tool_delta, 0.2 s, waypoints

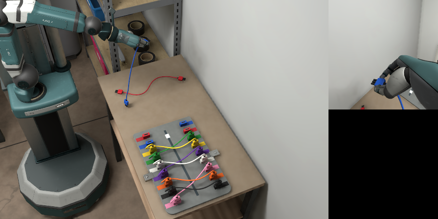R -91 1043 1272, 53 63 57, 73 0 -68, 10, tips 16 30 124, 16 64 125, 7 45 63. Base. Camera 1434, 0 76 65, 100 0 0

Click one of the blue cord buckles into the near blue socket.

R528508476499499501490t504533486i505468485m500500500 B500500500
